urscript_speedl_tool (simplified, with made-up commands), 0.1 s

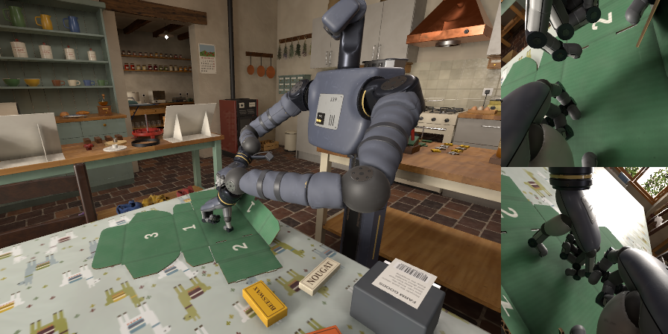R -81 378 813, -16 96 -21, -59 -26 -76, 33, tips 14 14 109, 15 80 110, 6 44 74, -10 40 66, -21 39 60. L -105 434 718, -2 100 1, 73 2 -69, 26, tips 16 -19 106, 16 -75 107, 6 -43 74, -10 -40 66, -21 -39 60. Base. Camera 433, 0 30 95, 100 1 0

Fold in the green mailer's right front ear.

right: speedl(in_tool([0.040, -0.039, 0.000, 0.00, 0.00, 0.00]), a=5)
right: rq_move(166)
right: set_thumb([0.000, 0.000, 0.000])
right: set_index([0.000, 0.000, 0.000])
right: set_middle([0.000, 0.000, 0.000])
right: set_ring([0.000, 0.000, 0.000])
right: set_little([0.000, 0.000, 0.000])
left: speedl(in_tool([0.000, 0.000, 0.000, 0.00, 0.00, 0.00]), a=5)
left: rq_move(164)
left: set_thumb([0.000, 0.000, 0.000])
left: set_index([0.000, 0.000, 0.000])
left: set_middle([0.000, 0.000, 0.000])
left: set_ring([0.000, 0.000, 0.000])
left: set_little([0.000, 0.000, 0.000])
set_base([0.000, 0.000, 0.00])
